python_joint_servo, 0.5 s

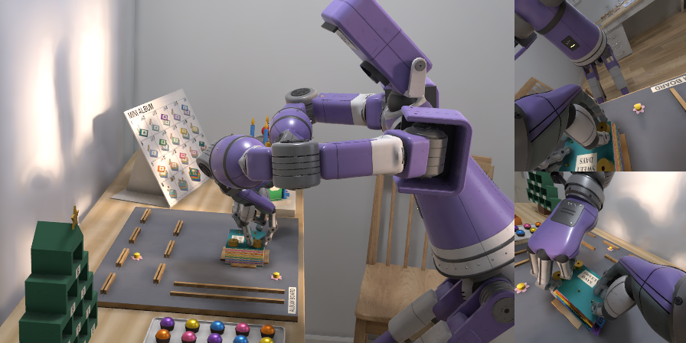R joints 113 41 -100 128 41 -56 91, 436 18 76, -10 32 -94, 95 31 0, 13, tips 15 33 124, 23 61 125, 7 61 125, -10 41 66. L joints 121 35 -103 92 126 -88 -110, 420 112 77, 0 -1 -100, 95 32 0, 15, tips 15 -31 124, 24 -61 125, 6 -61 125, -10 -42 57. Torso joints 379. Base. Camera 365 1854 763, 4 -96 -28, -100 -5 6
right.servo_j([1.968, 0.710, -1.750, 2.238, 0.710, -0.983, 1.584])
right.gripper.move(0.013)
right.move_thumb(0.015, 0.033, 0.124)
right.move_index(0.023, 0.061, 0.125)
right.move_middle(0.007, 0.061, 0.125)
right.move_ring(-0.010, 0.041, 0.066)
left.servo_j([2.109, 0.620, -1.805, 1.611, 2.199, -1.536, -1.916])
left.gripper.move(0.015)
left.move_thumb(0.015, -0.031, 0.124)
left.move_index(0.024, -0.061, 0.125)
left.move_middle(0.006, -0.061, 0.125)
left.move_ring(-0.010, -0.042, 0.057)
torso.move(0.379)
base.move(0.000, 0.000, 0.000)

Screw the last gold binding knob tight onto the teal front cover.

right.servo_j([1.968, 0.709, -1.751, 2.237, 0.714, -0.982, 1.583])
right.gripper.move(0.016)
right.move_middle(0.006, 0.066, 0.127)
left.servo_j([2.173, 0.389, -1.886, 1.652, 1.949, -1.847, -2.606])
left.gripper.move(0.000)
left.move_thumb(0.016, -0.046, 0.120)
left.move_index(0.023, -0.055, 0.123)
left.move_middle(0.005, -0.055, 0.123)
left.move_ring(-0.010, -0.041, 0.057)
torso.move(0.378)
